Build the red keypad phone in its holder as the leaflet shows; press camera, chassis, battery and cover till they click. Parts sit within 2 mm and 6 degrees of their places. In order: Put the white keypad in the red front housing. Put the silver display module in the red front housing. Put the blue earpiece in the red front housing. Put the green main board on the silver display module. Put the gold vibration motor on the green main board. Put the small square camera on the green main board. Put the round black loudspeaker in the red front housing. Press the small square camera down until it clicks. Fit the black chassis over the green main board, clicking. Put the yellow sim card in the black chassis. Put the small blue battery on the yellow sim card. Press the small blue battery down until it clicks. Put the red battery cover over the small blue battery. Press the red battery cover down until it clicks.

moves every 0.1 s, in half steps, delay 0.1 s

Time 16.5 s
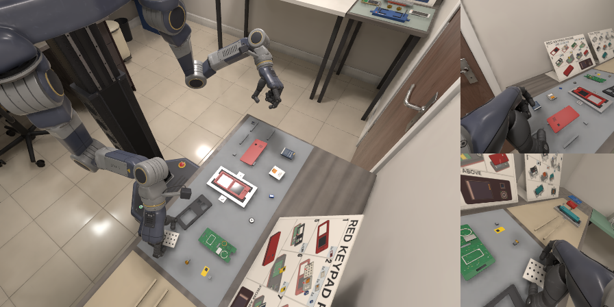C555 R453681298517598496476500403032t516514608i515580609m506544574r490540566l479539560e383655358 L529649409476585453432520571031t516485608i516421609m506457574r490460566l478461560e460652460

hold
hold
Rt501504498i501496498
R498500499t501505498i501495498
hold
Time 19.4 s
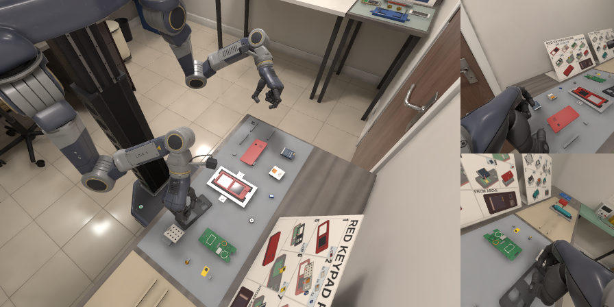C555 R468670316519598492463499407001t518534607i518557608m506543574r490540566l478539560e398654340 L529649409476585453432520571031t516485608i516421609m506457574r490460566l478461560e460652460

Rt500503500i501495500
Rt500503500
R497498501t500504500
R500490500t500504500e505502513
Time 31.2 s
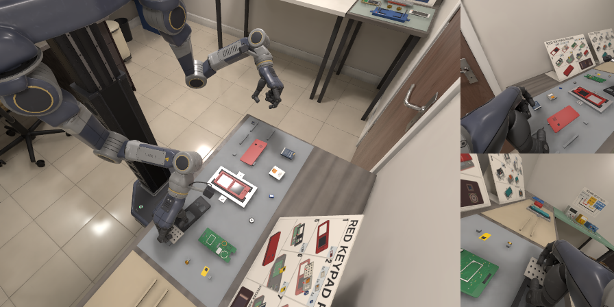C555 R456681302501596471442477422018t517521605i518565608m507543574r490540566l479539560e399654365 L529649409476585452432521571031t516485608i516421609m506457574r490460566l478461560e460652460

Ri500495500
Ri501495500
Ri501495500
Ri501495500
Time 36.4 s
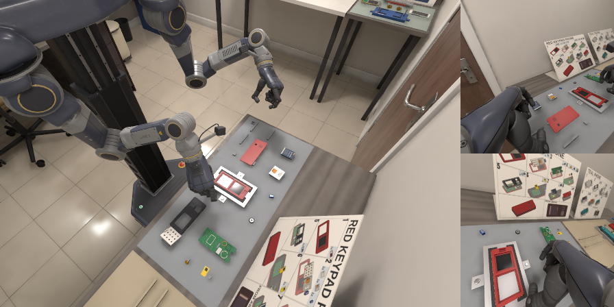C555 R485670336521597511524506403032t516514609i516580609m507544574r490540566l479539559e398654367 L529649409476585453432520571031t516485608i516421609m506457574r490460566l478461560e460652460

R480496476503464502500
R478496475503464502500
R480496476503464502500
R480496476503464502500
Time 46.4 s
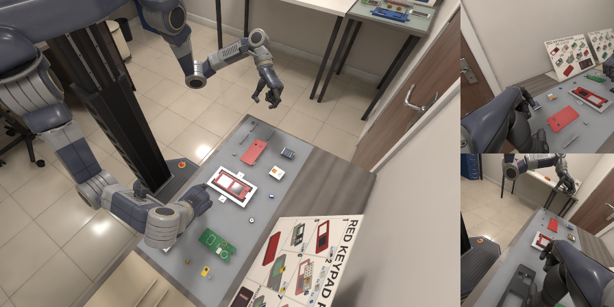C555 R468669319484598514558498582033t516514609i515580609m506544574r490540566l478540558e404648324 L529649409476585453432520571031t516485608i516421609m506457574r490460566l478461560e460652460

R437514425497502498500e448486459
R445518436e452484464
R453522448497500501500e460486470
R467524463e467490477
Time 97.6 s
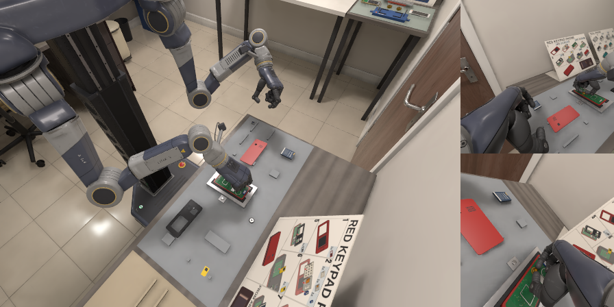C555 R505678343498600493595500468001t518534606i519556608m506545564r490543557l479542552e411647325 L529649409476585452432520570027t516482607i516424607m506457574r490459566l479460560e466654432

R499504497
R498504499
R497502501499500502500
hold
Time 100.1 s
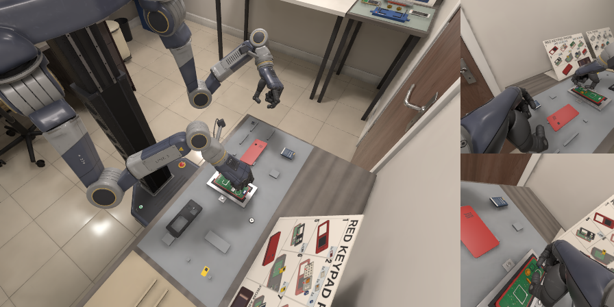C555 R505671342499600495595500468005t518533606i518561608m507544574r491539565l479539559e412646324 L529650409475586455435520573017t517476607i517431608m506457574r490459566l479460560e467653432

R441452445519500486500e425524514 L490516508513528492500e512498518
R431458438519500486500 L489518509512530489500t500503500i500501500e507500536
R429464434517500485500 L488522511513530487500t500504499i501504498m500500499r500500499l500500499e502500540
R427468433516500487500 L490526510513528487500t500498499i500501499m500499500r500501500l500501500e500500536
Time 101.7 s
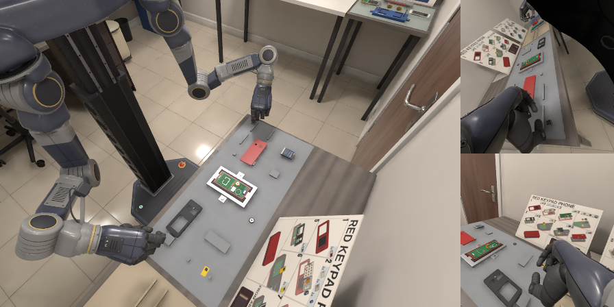C555 R452649293535585539591479463005t518533606i518561608m507544574r491540566l479539559e382654339 L523674418498600498521503598006t517468606i518437608m506456574r490460566l478460559e465654445

L495518504500518490500
L496514502500514493500
L497508501499508494500
L497502501499504497500
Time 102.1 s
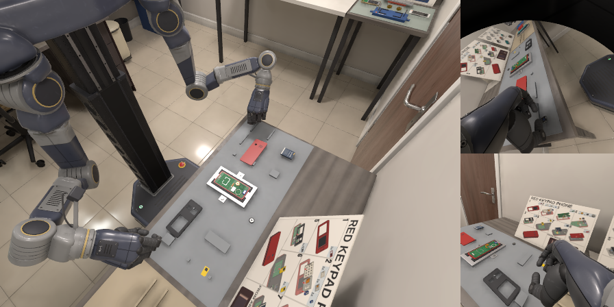C555 R450649292536585540591479463005t518533606i518561608m507544574r491540566l479539559e382654338 L522678418505600498535500594006t517468606i518437608m506456574r490460566l478460559e463654445

hold
hold
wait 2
L501500503
R499500502
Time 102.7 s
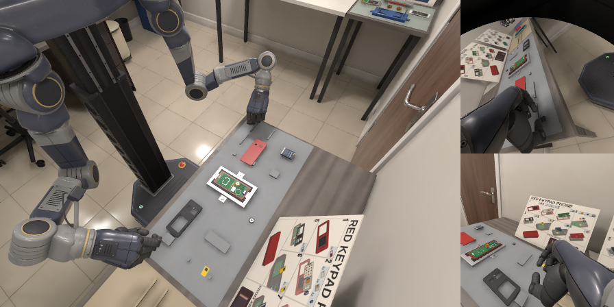C555 R450649292535585539591479463005t518533606i518561608m507544574r491540566l479539559e382654338 L522679418506600497537500593006t517468606i518437608m506456574r490460566l478460559e463654445

hold
hold
L499510502
L498520503
L496522502
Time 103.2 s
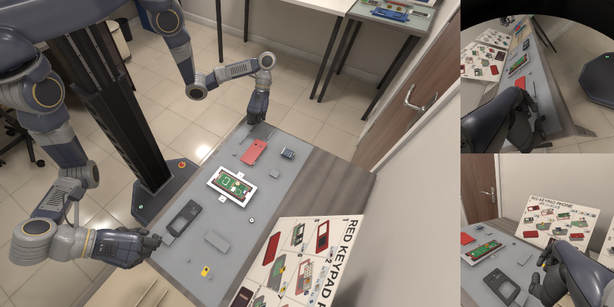C555 R450649292535585539591479463005t518533606i518561608m507544574r491540566l479539559e382654338 L523680419507600498537500593006t517468606i518437608m506456574r490460566l478460559e463654445

L497516501
L499510502
hold
hold
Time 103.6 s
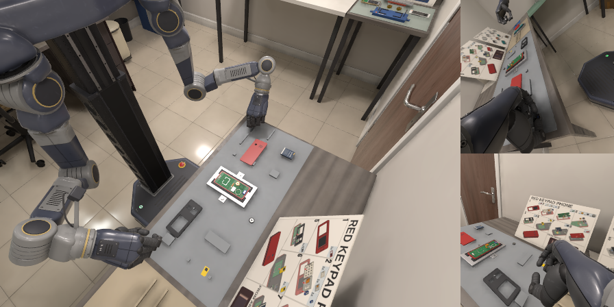C555 R450649292535585539591479463005t518533606i518561608m507544574r491540566l479539559e382654338 L522683419506600497537500593006t517468606i518437608m506456574r490460566l478460559e461655445

Lt500496500i500504500
Lt500495500i500505500
hold
Li500505500
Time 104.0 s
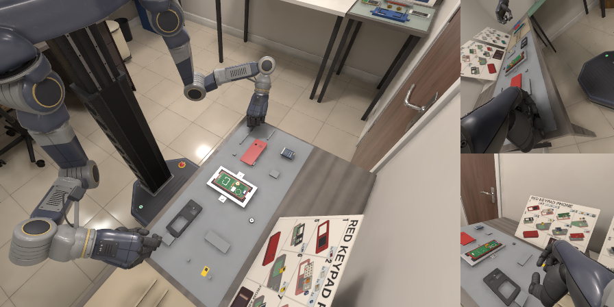C555 R450649292535585539591479463005t518533606i518561608m507544574r491540566l479539559e382654338 L522684419506600497537500593001t517465606i518441608m506457574r490460566l478460559e461655445

Lt500503500i500501500
Lt501501498i501503498m500500499r500500499l501500499
Lt501497497i501504497m500500497r500500497l500500497
Lt501494497i501506497l501500497
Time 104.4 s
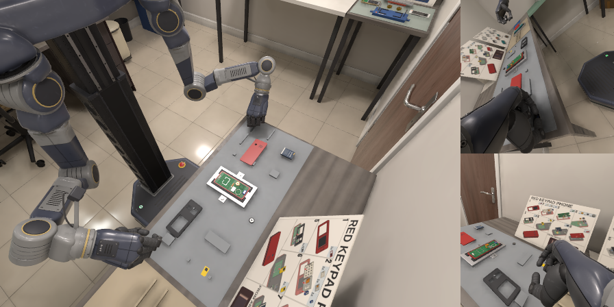C555 R450649292535585539591479463005t518533606i518561608m507544574r491540566l479539559e382654338 L522684419506600498537500593001t518466606i519443607m506457573r490460566l479460559e461655445

L498496499t500494498m500500497r500500497
L497484498m500500497r500500497l501499498
L497470493i501506497m500500497l500500498
L495462472500502500500m500500497r500500497l500500498
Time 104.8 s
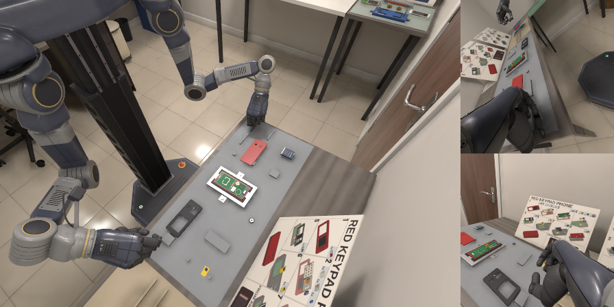C555 R450649292535585539591479463005t518533606i518561608m507544574r491540566l479539559e382654338 L522681418507600498537500593001t518466606i518443608m506457569r490460562l479460556e461654445

L489458449500506500500m500500497r500500497l500500498
L486460428500508500500
L487466413500508500500m500500497r500499497l500499498
L484476407500506500500
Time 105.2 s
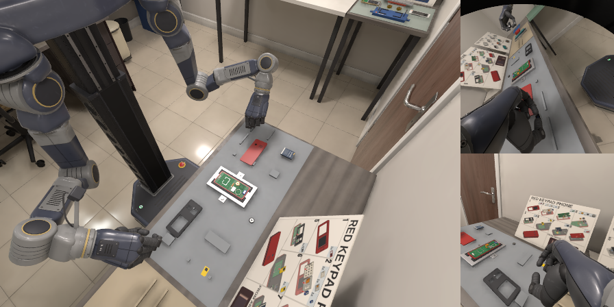C555 R450649292535585539591479463005t518533606i518561608m507544574r491540566l479539559e382654338 L520673405507600498541499591001t518466606i518443608m506456566r490460559l479460553e465654444

L482482405499506502500
L482486405497506501500t501494497m500499498r499499499l500499499
L483490404498506499500
L483494404498506499500
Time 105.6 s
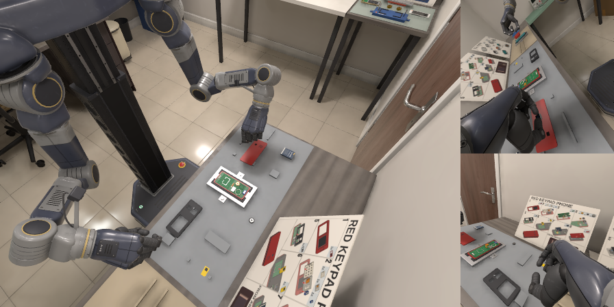C555 R450649292535585539591479463005t518533606i518561608m507544574r491540566l479539559e382654338 L517669384506600498545500589001t518466606i518443608m506456564r490459557l478459552e470653441

L483496404498506499500r500499499l500500499
L485500405498506499500
L485504405498508499500
L484510409497506501500
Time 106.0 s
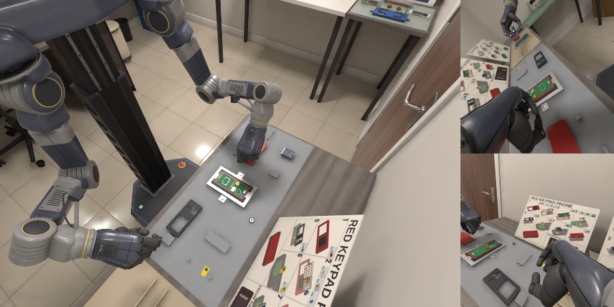C555 R450649292535585539591479463005t518533606i518561608m507544574r491540566l479539559e382654338 L513669362506600498550499587001t518466606i518443608m506455563r490458556l478458551e478650435

L484514417497506501500
L488520429498506499500e528482470
L492524444498506499500
L497526466
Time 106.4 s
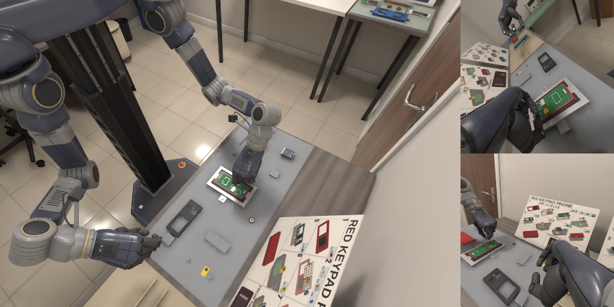C555 R450649292535585539591479463005t518533606i518561608m507544574r491540566l479539559e382654338 L510672344506600497554499584001t518466606i518443608m506455563r490458556l478458551e485646427

L497526483498502499500
L498516496
hold
hold
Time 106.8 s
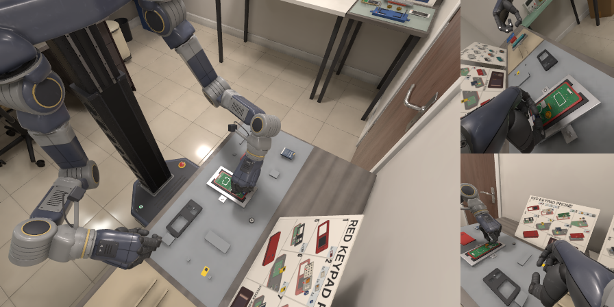C555 R450649292535585539591479463005t518533606i518561608m507544574r491540566l479539559e382654338 L509677341506600497556499583001t518466606i518443608m506455563r490458556l478458551e486645425

hold
L499504502
L499506502
L499506502
L499506502
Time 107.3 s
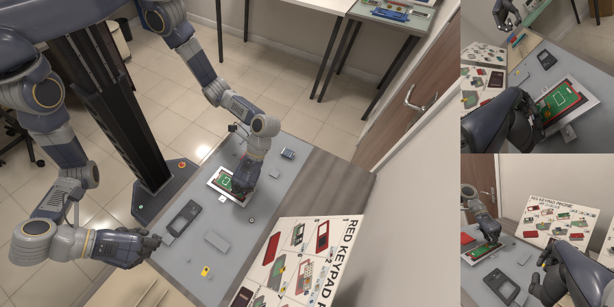C555 R450649292535585540591479463005t518533606i518561608m507544574r491540566l479539559e382654338 L509678341506600497555500583001t518466606i518443608m506455563r490458556l478458551e485645425

hold
hold
L499504502t500491495i501508496m500500501l501500501
L500508500t501484490i503515491m500500502r500500501
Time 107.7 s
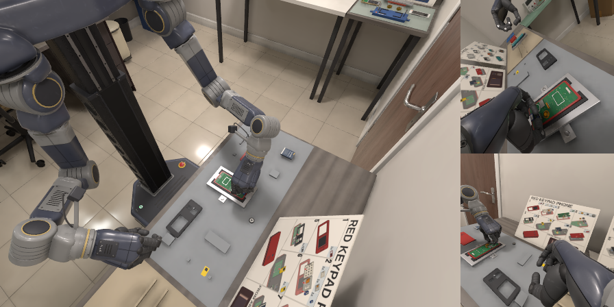C555 R450649292535585539591479463005t518533606i518561608m507544574r491540566l479539559e382654338 L509678341506600496556500583001t518466606i518443608m506455563r490458556l478458551e485645425

L501512503t503476484i505521485m500500501
L501516503i505522484
L499520502t503476484m500500499
L499520502r500499499l500500499
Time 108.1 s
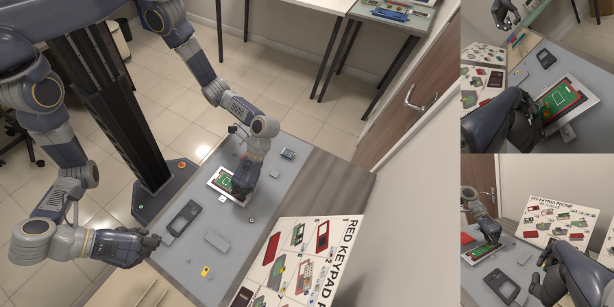C555 R450649292536585539591479463005t518533606i518561608m507544574r491540566l479539559e382654338 L509679340506600496556500583001t518465606i519443607m506455564r490458557l479458552e485645425

L499522502
hold
hold
L502520501
L501520503
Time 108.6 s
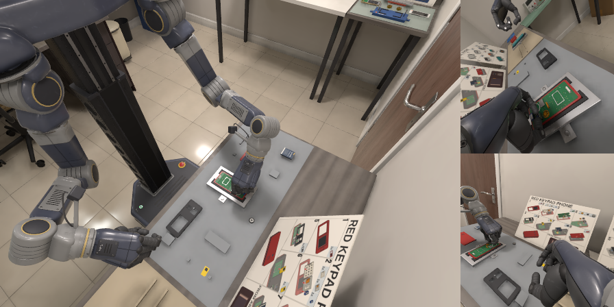C555 R450649293535585539591479463005t518533606i518561608m507544574r491540566l479539559e382654338 L509679340506600495555500583001t518465606i519443607m506456563r490457556l478458551e485645425

L499522504
hold
L498520503
hold
L499520502
L499516502
L499512502
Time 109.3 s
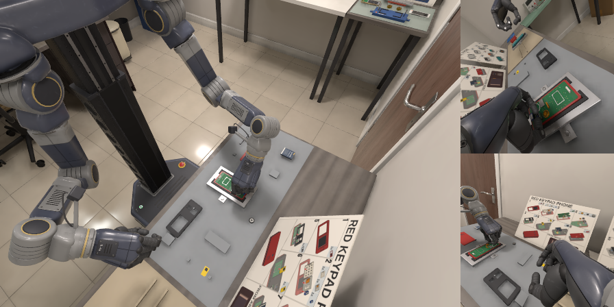C555 R450649292536585539591479463005t518533606i518561608m507544574r491540566l479539559e382654338 L509679340506600496555500583001t518465606i519443607m506456563r490457556l478458551e485645425

L499506502
L499500502t502481489i503518489
L499500502t501493497i501507497
Lt500501500i500499500
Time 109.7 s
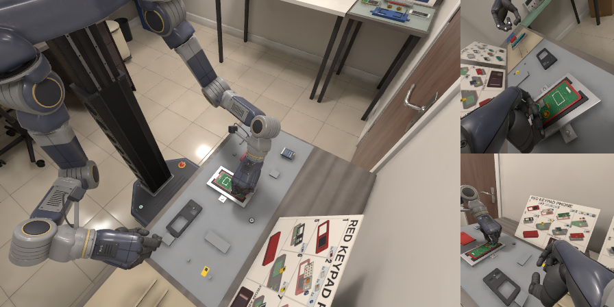C555 R450649292535585539591479463005t518533606i518561608m507544574r491540566l479539559e382654338 L509678340506600496556500583001t518465606i519443608m506456563r490457556l478458551e485645425

Lt500502499i499497499
Lt500504500i500496500
Lt500502500i499496500m500500502r500501501l500501501
L499496502m500501506r500500503
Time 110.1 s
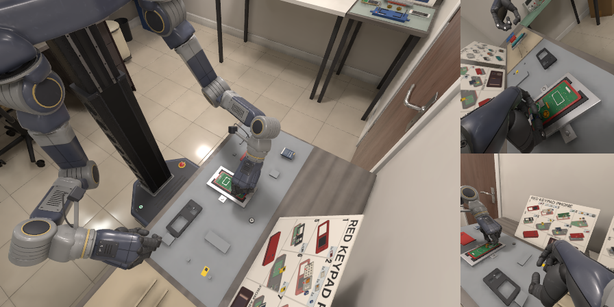C555 R450649292535585539591479463005t518533606i518561608m507544574r491540566l479539559e382654338 L509679340506600497556500583005t518468606i519440607m506456563r490457556l478458551e485645425

L498490503m500500506r500502506l501502505
L501482503i500499500m500500506r500501504
L501476503m500500505r500502506l500501503
L499476502m500501504r500501505l501501503
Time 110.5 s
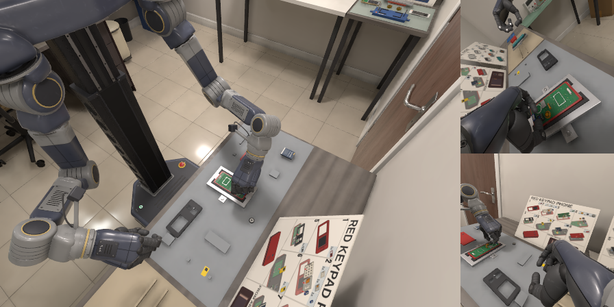C555 R450649292535585539591479463005t518533606i518561608m507544574r491540566l479539559e382654338 L510676340506600496556500583006t518468606i518438608m506456570r490459561l479461555e485645425

L499486502m500500502r500501503
Lm500500502r500500502l501501502
Ll500500502
hold
R502500504t500496500i500504499 L499496502
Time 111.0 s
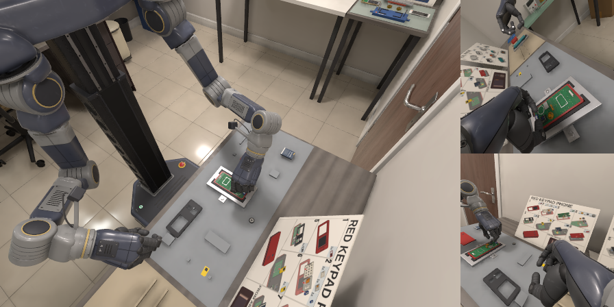C555 R450649292535585540591479463005t518533606i518561608m507544574r491540566l479539559e382654338 L509674340506600496555500583005t518468606i518438608m506457574r490460566l479462558e486644425

R518500510496502502500t500495500 L499486504501496503500
R538504516494504505500 L502474508501490506500
R559508523489506509500 L506468519502482508500
R573512528487508513500 L508468530501474513500
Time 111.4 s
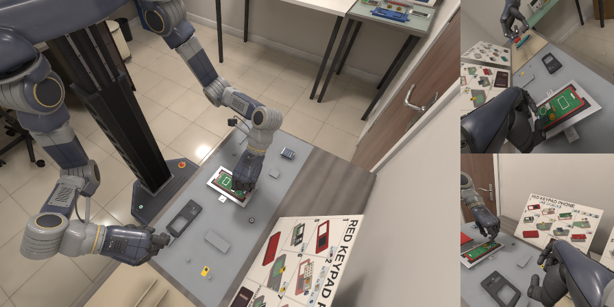C555 R456650294533587536591481462011t518528606i518565607m507544574r491540566l479539559e383654339 L510670342503600497551501586006t518468606i518438608m506457574r490460566l479461559e487644425

R582516532487508513500 L512470540500470514500
R587520533485508511500 L513470548501468516500
R588524531484510513500 L514472553501468516500
R588526531484510513500 L516474557499468516500
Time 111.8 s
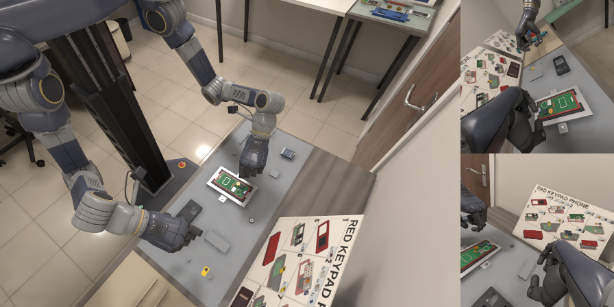C555 R475655300526593525590486459012t518528606i518565607m507544574r491540566l479539559e385654336 L512663351493600497529505595006t518468606i518438608m506457574r490460566l479461559e484646429

R587530533484510513500 L517474560497466515500
R585534532485510514500 L518476563497466515500
R585538532485510514500e553476447 L518480566496468517500
R585540529484510516500 L519482568494468515500
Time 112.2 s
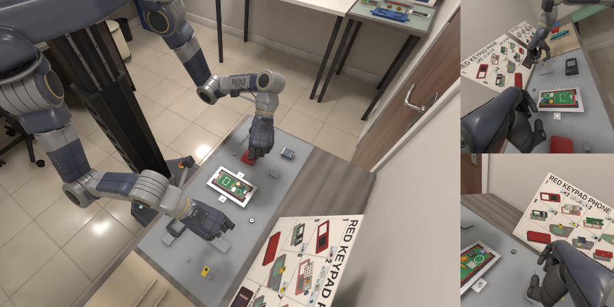C555 R494662306516598513588492453012t518528606i518565607m507544574r491540566l479539559e393651327 L516658364482598492503509600006t518468606i518438608m506457574r490460566l479461559e479649434

R577542526484510516500 L517482570494468515500
R570542526485510514500 L517482570493468514500
R559542521487510513500 L519484571492468512500
R545540516487508513500 L518486573492470512500
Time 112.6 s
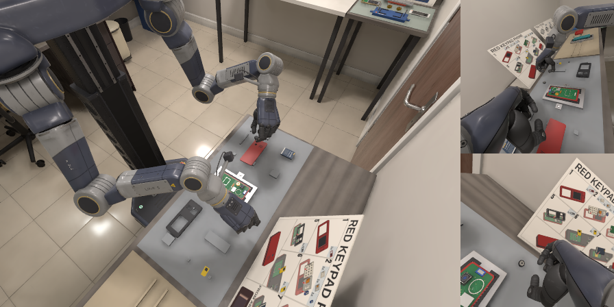C555 R510672311504600501585497448012t518528606i518565607m507544574r491540566l479539559e408645318 L521654379475595481477514596006t518468606i518438608m506457574r490460566l479461559e473652438

R531534511490506510500 L516486572491468513500
R520526506493506507500 L516488572489468512500
R508514503495504504500 L516488572489470509500
L514490568489470509500
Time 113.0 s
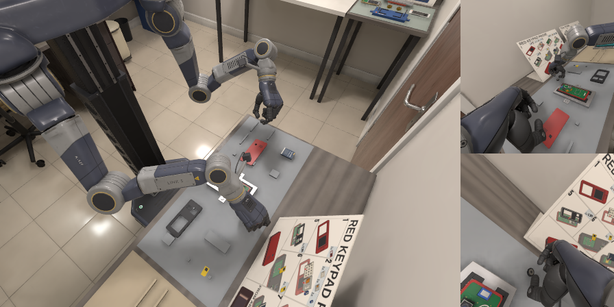C555 R517679313496600494583500444012t518528606i518565607m507544574r491540566l479539559e419641318 L525651394473590467453518586006t518468606i518438608m506457574r490460566l479461559e467654440

L511492558490474508500
L509496550493478507500
L507496539494482505500
R498500499 L507496529495486504500
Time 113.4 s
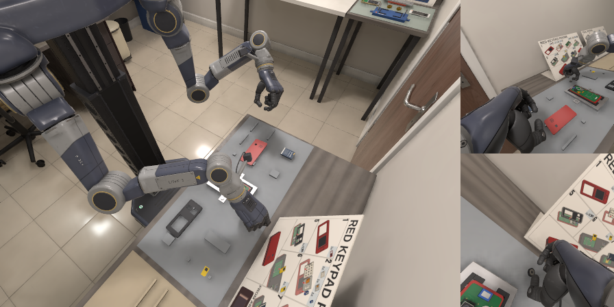C555 R516679313496600494583500444012t518528606i518565607m507544574r491540566l479539559e419640318 L528650406475586455436520574006t518468606i518438608m506457574r490460566l479461559e464654441

L503498514
L499500504
hold
hold
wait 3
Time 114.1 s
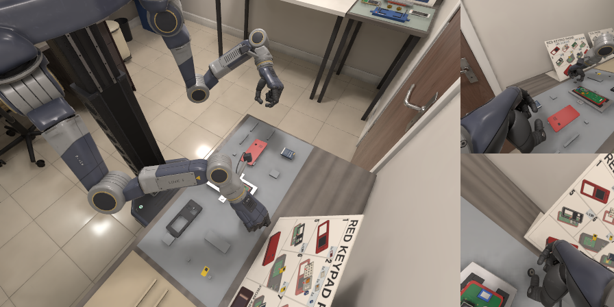C555 R517679313496600494583500444012t518528606i518565607m507544574r491540566l479539559e419640318 L529649409476585453432520571006t518468606i518438608m506457574r490460566l479461559e463654441

L497498498
hold
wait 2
R497510501
R497522501
